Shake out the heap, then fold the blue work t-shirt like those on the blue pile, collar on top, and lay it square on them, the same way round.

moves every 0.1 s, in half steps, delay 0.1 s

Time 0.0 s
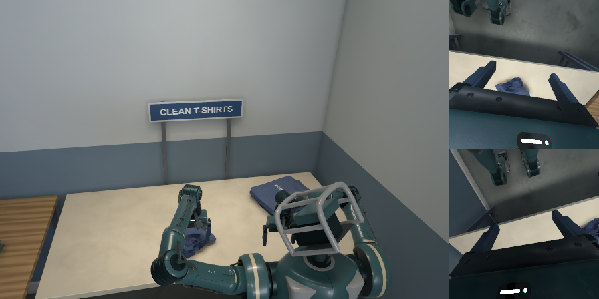C528 R565755520501600500401501485110e635710545 L477738502500600499401500485110e468696429

hold
B500501500
B501503500
B502506500
B504510501
B505513501
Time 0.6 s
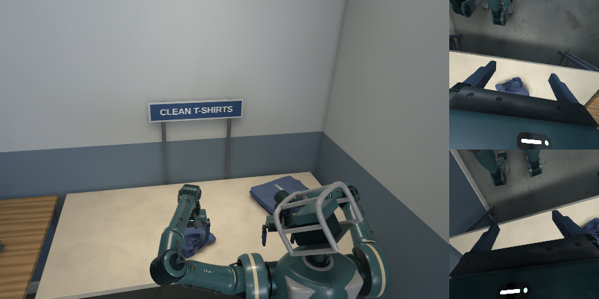C528 R564755520501600500401501485110e634710545 L476738502500600499401500485110e466696429

B506516501
B507519501
B508522501
B508525502
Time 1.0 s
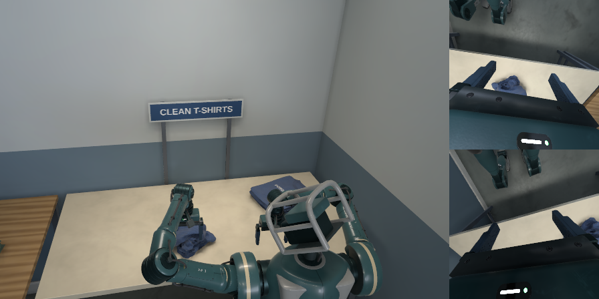C528 R557755522501600500401501484110e627710546 L469738503500600499401500484110e459696430

B509527502
B510529502
B511531502
B512533502
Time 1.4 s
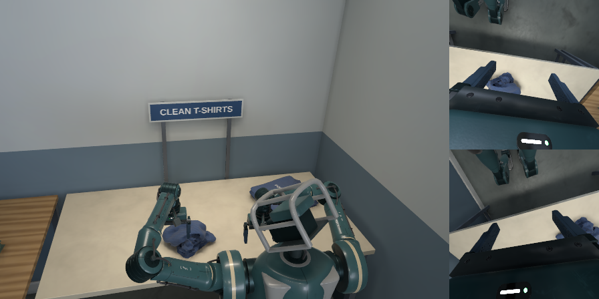C528 R544755524501600500401501484110e614710549 L456738505500600499401500484110e447696432

B513535502
B513536502
B513537502
B514538502
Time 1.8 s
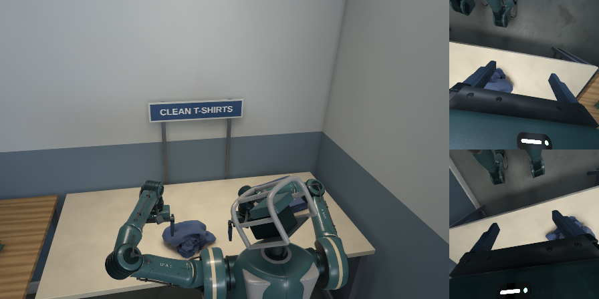C528 R528755527501600500401501483110e598710552 L440738507500600499401500483110e432696434

B514539502
B514539503
B514539503
B514539502
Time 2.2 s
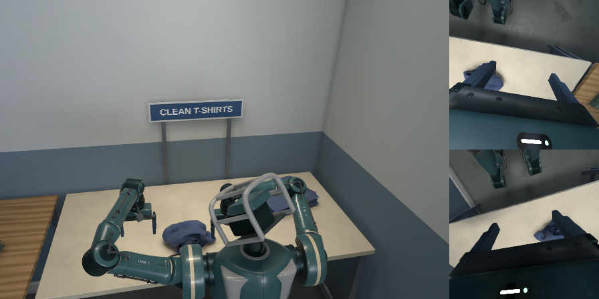C528 R510755530501600500402501482110e579710556 L422738509500600499402500483110e414696436

B514539502
B513538502
B513537503
B512535502
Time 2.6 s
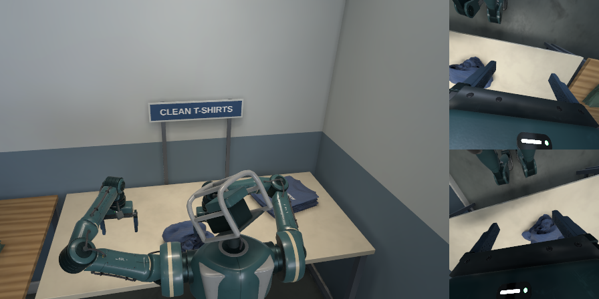C528 R489755533501600500402501482110e556710560 L402738512500600499402500482110e392696439

B512534502
B512532502
B511530502
B510528502
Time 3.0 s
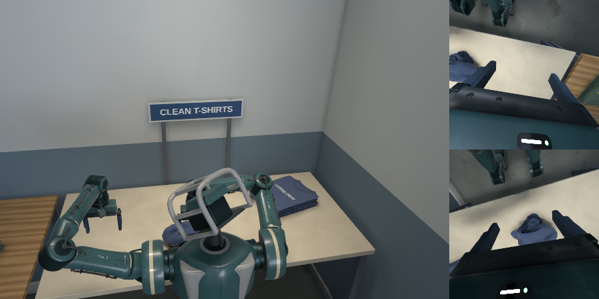C528 R475755535501600500402501481110e544710562 L388738513500600499402500481110e381696440

B509526502
B508524501
B507521501
B506517501
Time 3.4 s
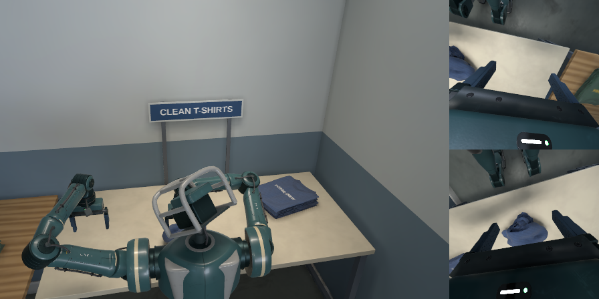C528 R463755536501600500402501481110e532710564 L376738515500600499402500481110e369696441

B506514501
B505512501
B503509501
B501505500
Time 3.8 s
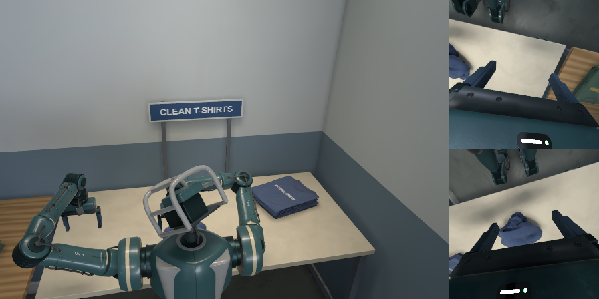C528 R456755538501600500402501480110e525710565 L369738516500600499402500480110e362696442

hold
hold
hold
hold
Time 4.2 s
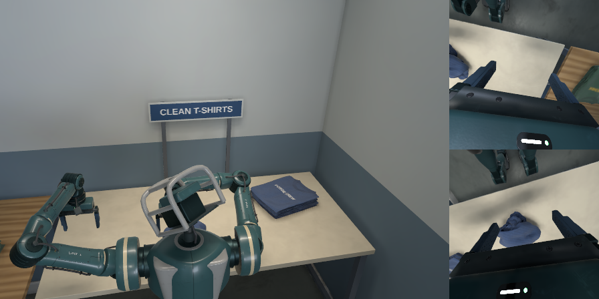C528 R454755538501600500402501480110e523710565 L367738516500600499402500480110e361696442

R499500514
R498500532500500500495
R494504552500502500500
R493506566502502500493
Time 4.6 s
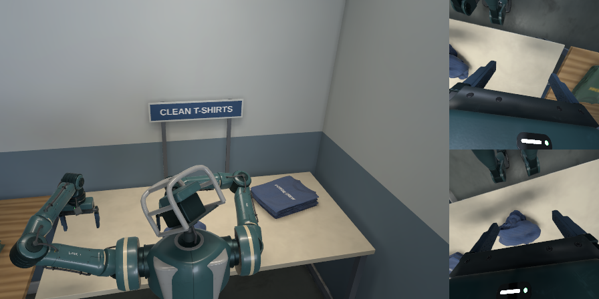C528 R454755541501600500402501480108e524710566 L367738515500600499402500480110e361696442

R492510580502502500500
R491514586502502502496
R491518586502502502500
R492522584504502500495
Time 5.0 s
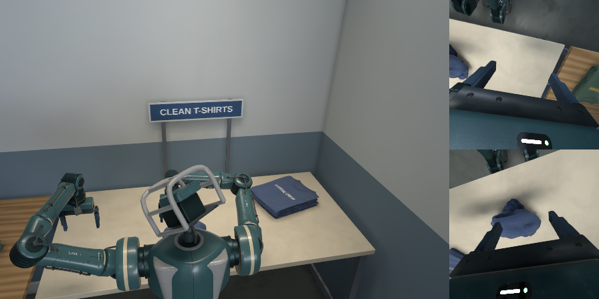C528 R452757557500600501402500482097e526714567 L367738516500600499402500480110e361696442

R492526582504502500500
R492528578502502500496
R490528573502502500500
R491530569504502502496
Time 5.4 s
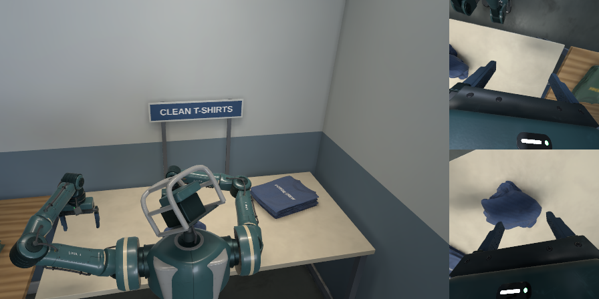C528 R451762575500600502401500483088e525719568 L367738516500600499402500480110e361696442

R491532565504502502500
R491536562502502500497
R491542560502502500500
R492550558502500500496
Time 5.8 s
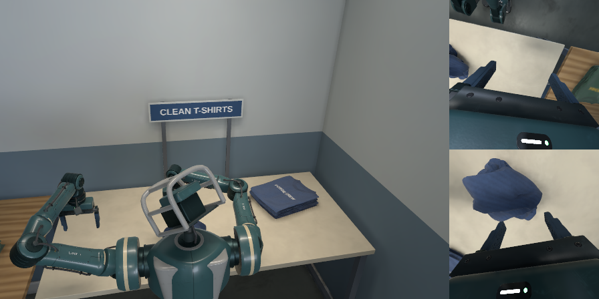C528 R449769589500600503401500485081e521723569 L367738516500600499402500480110e361696442

R492558554
R492566552502500500497
R492572550
R492574546
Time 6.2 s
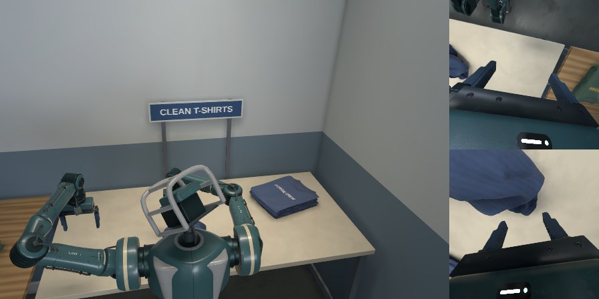C528 R447782601500600504401500485074e516730569 L367738516500600499402500480110e361696442

R493570540504500502500
R496564532504500502496
R496550522502500500500
R497534514
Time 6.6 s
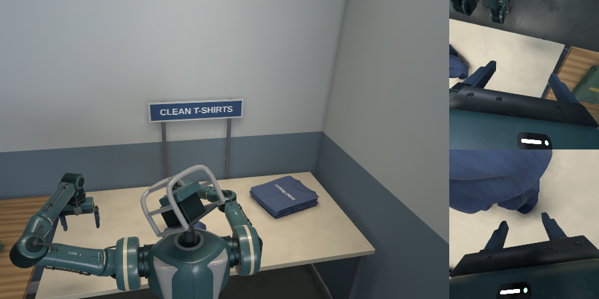C528 R446797610499600505401500485070e510738568 L367738516500600499402500480110e361696442

R497518508
hold
hold
hold
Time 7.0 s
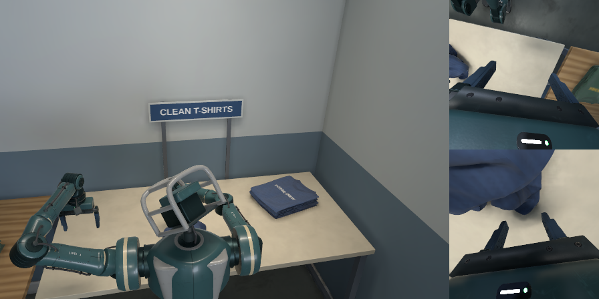C528 R445802612499600505401500485070e508741567 L367738516500600499402500480110e361696442

R500506500
R500514500
R502526498
R502532498
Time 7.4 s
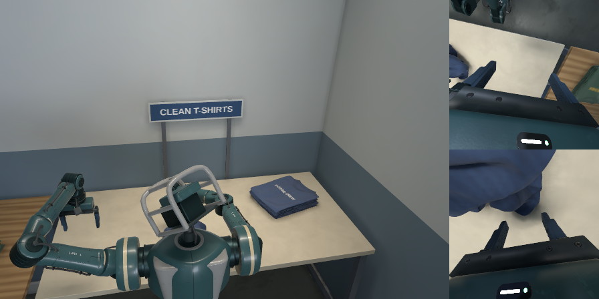C528 R445804612499600505401500485070e508742567 L367738516500600499402500480110e361696442

R502536498
R500534498
R500528498
R500520498
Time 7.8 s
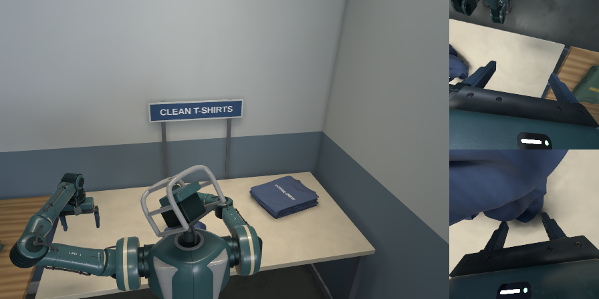C528 R446812612499600505401500485070e508745567 L367738516500600499402500480110e361696442

R500510500
hold
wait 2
R500504500
R500508500
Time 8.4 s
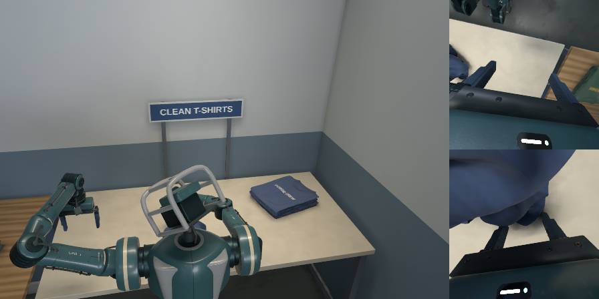C528 R446814612499600505401500485070e507747566 L367738516500600499402500480110e361696442

R500510500
R500508500
R500508500
R500510500
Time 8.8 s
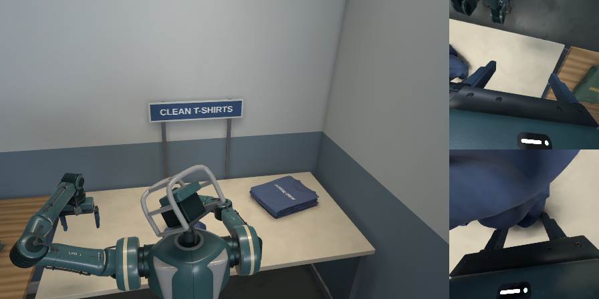C528 R446815611499600505401500485070e507748566 L367738516500600499402500480110e361696442

R500510500
R500500500
hold
hold
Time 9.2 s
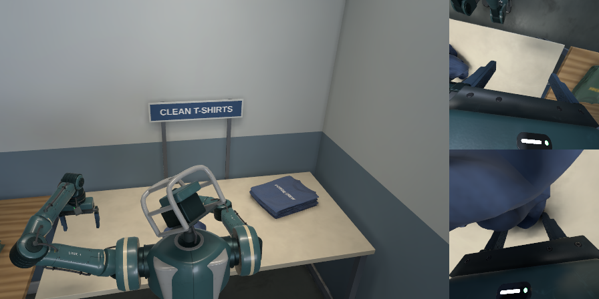C528 R446816611500600505401500485070e507748566 L367738515500600499402500480110e361696442

hold
hold
hold
R500500500500500500492
hold
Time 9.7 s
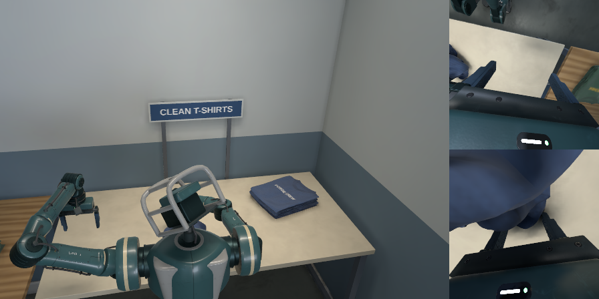C528 R446816611499600505401500485069e507748566 L367738516500600499402500480110e361696442

hold
R500502500
R500504500500500500491
hold
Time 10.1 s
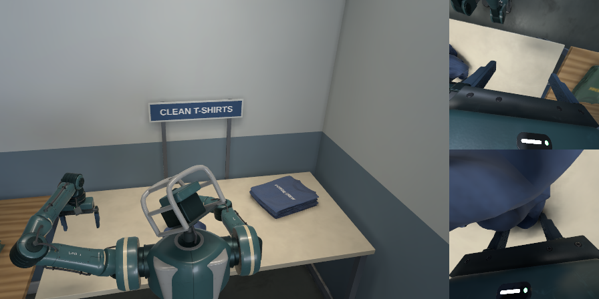C528 R446816611500600505401500485058e507748566 L367738515500600499402500480110e361696442

R498504500500500502490
hold
hold
hold
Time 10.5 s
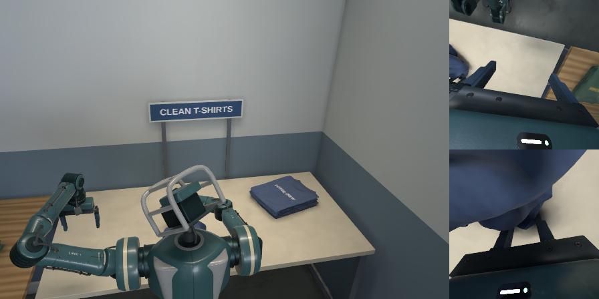C528 R446816612499600505401500485044e507748566 L367738515500600499402500480110e361696442

R496506500500500500490
hold
R496504498500500502490
hold
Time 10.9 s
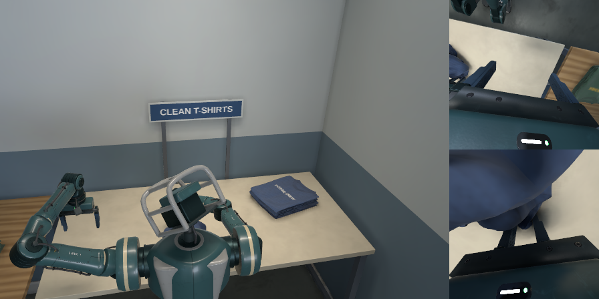C528 R446816612500600505401500485030e507748566 L367738515500600499402500480110e361696442

R496506498500500500490
hold
R496504498
hold
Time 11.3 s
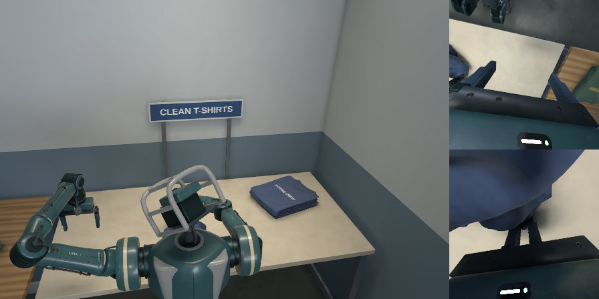C528 R446816612500600506401501485016e507748566 L367738515500600499402500480110e361696442

R498504498500500502493
hold
R496504500500500500495
hold
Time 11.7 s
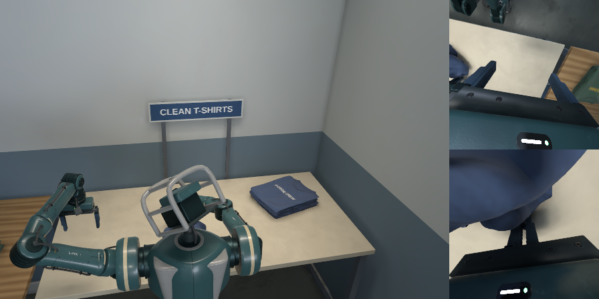C528 R447816612499600506401500485006e508748566 L367738515500600499402500480110e361696442

hold
hold
R498490500
R496476498500498502500
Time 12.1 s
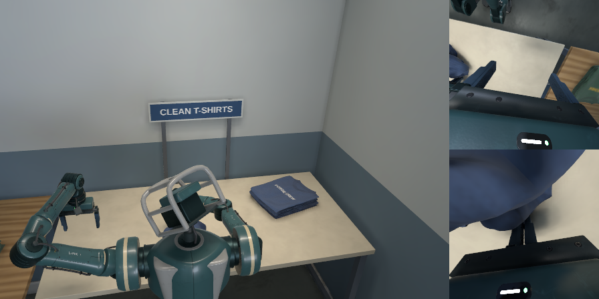C528 R446816611500600506401500485005e507748566 L367738515500600499402500480110e361696442

R498454500
R498438498
R498422498504500500500
R498414498506498502500
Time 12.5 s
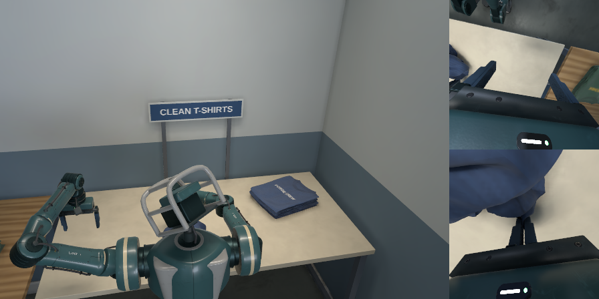C528 R445805611499600506401500484005e509743567 L367738516500600499402500480110e361696442

R496412496510494505500
R494412494516492503500
R493412491518492503500
R491410487518492505500
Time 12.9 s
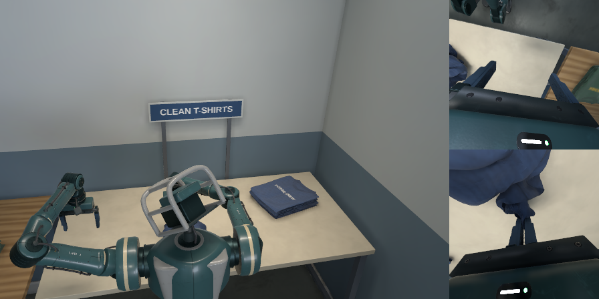C528 R444786610496599516402499480005e514733569 L367738516500600499402500480110e361696442

R491412485518492505500
R491412485518492503500
R489412485516490503500
R489412485516490503500
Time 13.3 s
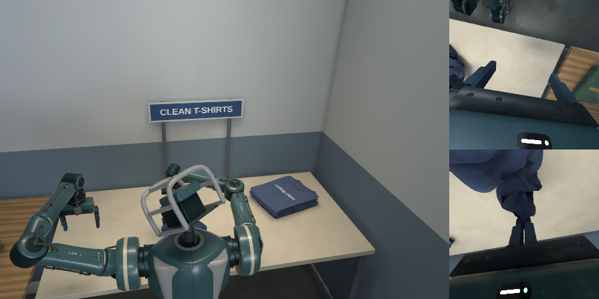C528 R442766607491595529404499474005e518722568 L367738516500600499402500480110e361696442

R491412485518492505500
R493410487518492505500
R493410489519492508500
R491410489519494510500
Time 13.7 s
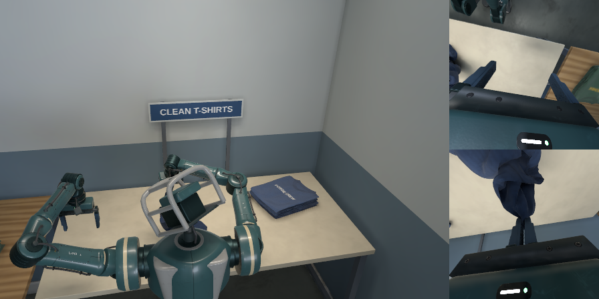C528 R441747604485590540405499467005e520712566 L367738516500600499402500480110e361696442

R491410491519494510500
R491410491521494510500
R493410491521494510500
R493408491519494510500
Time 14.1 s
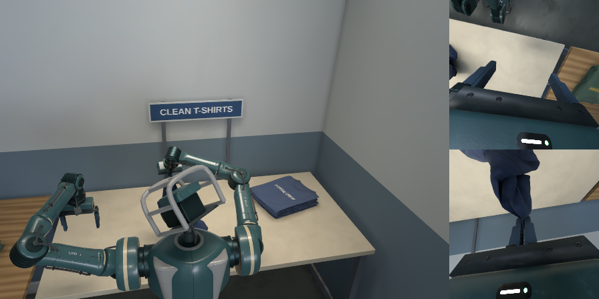C528 R439727602477582553407498463005e523704562 L367738516500600499402500480110e361696442

R491408491519494512500
R491408489521494512500
R493406491521494510500
R493406491521494510500
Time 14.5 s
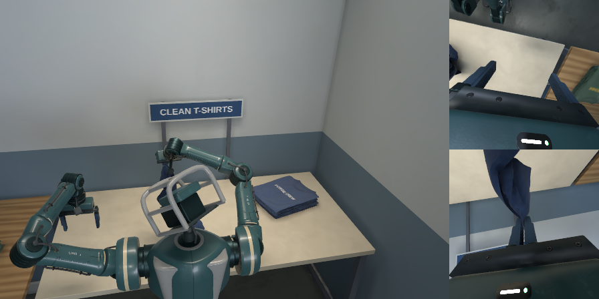C528 R437707600468571563409497459005e524696558 L367738516500600499402500480110e361696442

R493408489521494510500
R493408491521494510500
R493406491521494512500
R493406491519494512500
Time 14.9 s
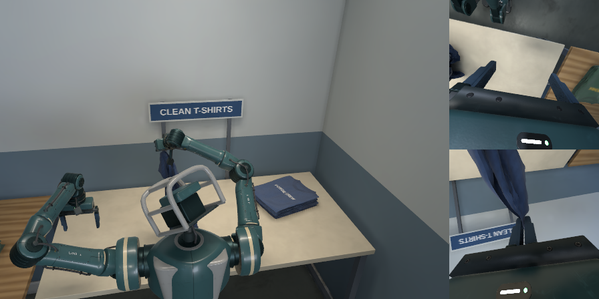C528 R435687598461557572411497454005e524689553 L367738516500600499402500480110e361696442

R495406492521494510500
R495406492521494510500
R493406491521494512500
R495406492521494512500
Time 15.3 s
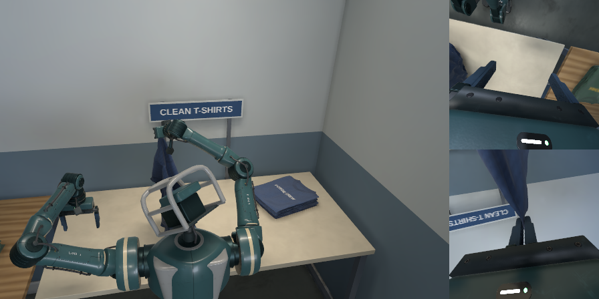C528 R434666597454543578413498450005e523684548 L367738516500600499402500480110e361696442

R495406492521494512500
R495408492521494510500
R495416492519494510500
R497426492515496509500
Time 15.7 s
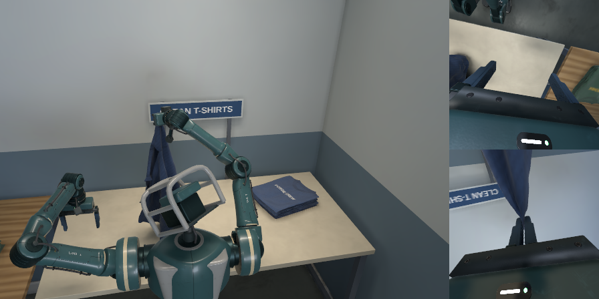C528 R433646595448527581416499446005e520679543 L367738516500600499402500480110e361696442

R498444496512498507500
R498462498510498505500
R500480500506498502500
hold
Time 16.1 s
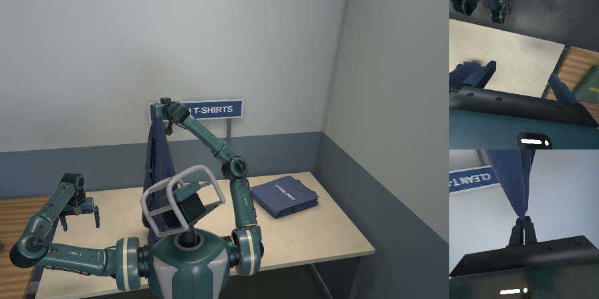C528 R432635594445518582417500444005e516677538 L367738516500600499402500480110e361696442

hold
hold
hold
hold
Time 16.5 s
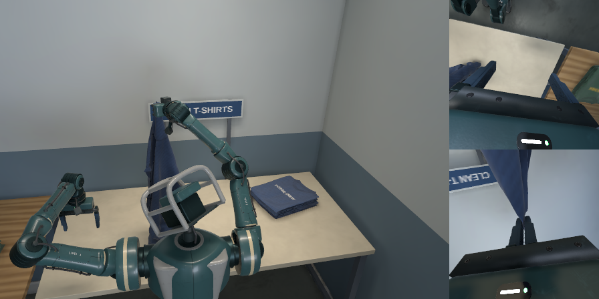C528 R432635594445518582417500444005e516676538 L367738516500600499402500480110e361696442

hold
hold
R500496498 L500496500
R500488498e500488500 L500488500e500488500
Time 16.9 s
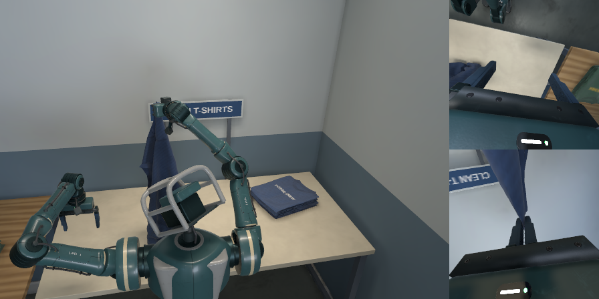C528 R432635594445518582417500444005e516676538 L367738516500600499402500480110e361696442

R498474498e502474502 L500476500e500474500
R500462500e502462502 L500464500e500462500
R500454500e496458498 L500454500e500458500
R500448500e490456493 L500448500e502454500
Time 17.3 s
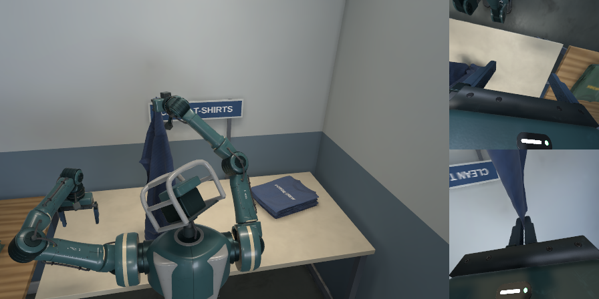C528 R432629594445518582417500444005e516671538 L367732516500600499402500480110e361691442

R500450500e492456493 L500450500e502456500
R500456500e498458498 L500456500e500458500
R500458500e500460500 L500460500e500460500
R500462500e504460502 L500464500e500460500
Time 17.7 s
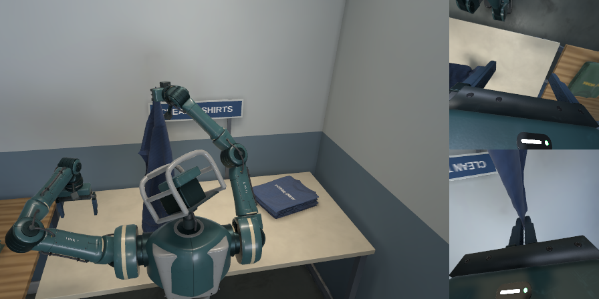C528 R432618594445518582417500444005e515662537 L367721516500600499402500480110e361681442

R500462500e504460502 L500462500e500460500
R500458500e502460502 L500460500e500460500
R500458500e500460502 L500460500e500460500
R500458500e500460500 L500458500e500460500
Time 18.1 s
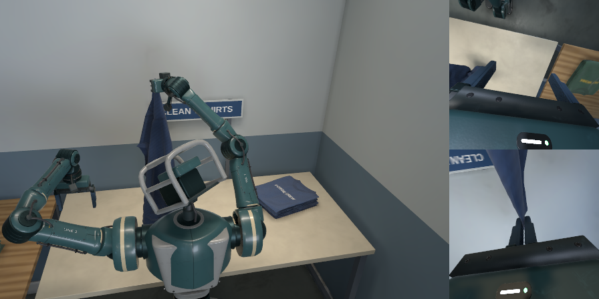C528 R432609594445518582417500444005e515653537 L367712516500600499402500480110e361672442

R500460500e502460500 L500460500e500460500
R500460498e502460502 L500462500e500460500
R500458498e502460500 L500460498e500460500
R500458500e502458500 L500458498e500460500
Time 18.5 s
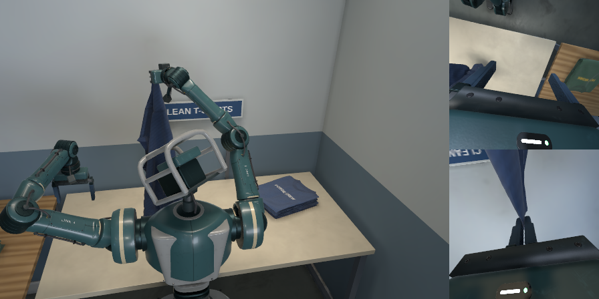C528 R432600594445518582417500444005e515644537 L367703516500600499402500480110e361664442

R500464500e508460505 L502464500e498460500
R500476500e511468511 L500476500e498468500
R502488500e508484507 L500490500
R500498500
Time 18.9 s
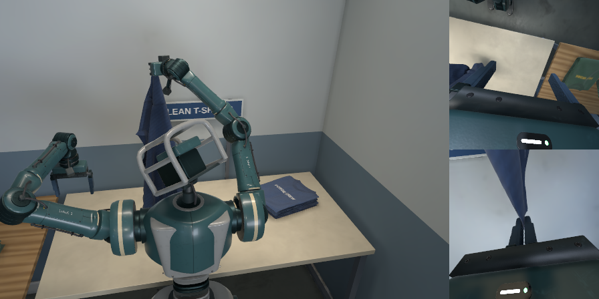C528 R432594594445518582417500444005e516636538 L367697515500600499402500480110e361655442

hold
hold
L500498500
hold
hold
